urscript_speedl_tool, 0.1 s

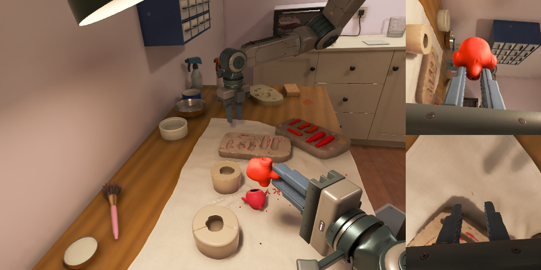R 80 415 800, 0 100 0, 85 0 52, 28. L 111 291 327, -44 2 90, 1 -100 3, 19. Camera 481, -4 51 86, 100 8 0

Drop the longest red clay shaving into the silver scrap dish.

speedl(in_tool([0.017, -0.002, 0.045, 0.02, 0.06, 0.66]), a=5) # right
rq_move(189) # right
speedl(in_tool([0.000, 0.000, 0.000, 0.00, 0.00, 0.00]), a=5) # left
rq_move(219) # left
